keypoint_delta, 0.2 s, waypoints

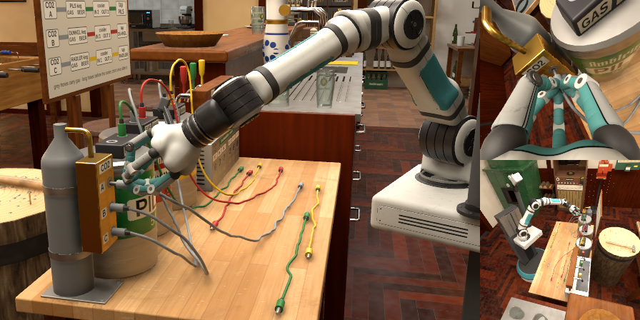R -200 315 989, -77 61 17, 59 79 -15, 10, tips 0 -12 142, 9 -3 142, 10 9 144, -10 9 144, -9 -3 142. Base. Camera 547, 0 27 96, 100 0 0

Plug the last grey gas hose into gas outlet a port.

R503500499504507499493492502t500505496i489504492m488489489r513488490l512504492 B500500500
